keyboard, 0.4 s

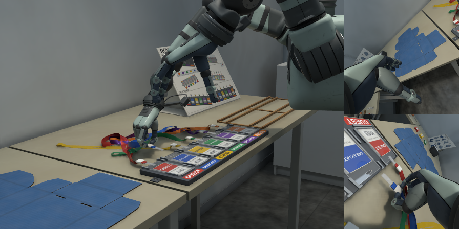R -78 396 1213, 1 100 0, -56 0 -83, 8, tips 15 24 91, 15 52 92, 5 38 53, -9 36 47. L 21 158 765, 0 100 0, 98 0 -21, 81, tips 13 10 103, 18 -89 104, 3 -90 105, -11 -90 102. Base. Camera 427, 0 24 97, 100 2 0

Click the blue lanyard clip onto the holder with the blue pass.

R> d22 f8 s9 x8
